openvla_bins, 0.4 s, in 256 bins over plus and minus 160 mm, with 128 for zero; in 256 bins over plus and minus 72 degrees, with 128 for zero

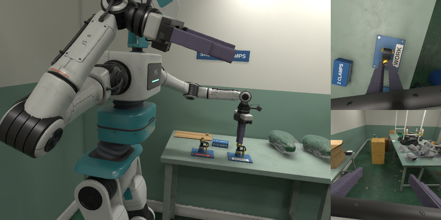R 130 -121 477, 92 38 -13, -26 31 -91, 128. L 422 177 1317, -6 97 22, 15 23 -96, 12. Base. Camera 1285, 5 -97 -22

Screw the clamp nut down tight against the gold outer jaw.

128 128 128 128 128 128 255 128 128 128 128 128 128 54 128 128 128
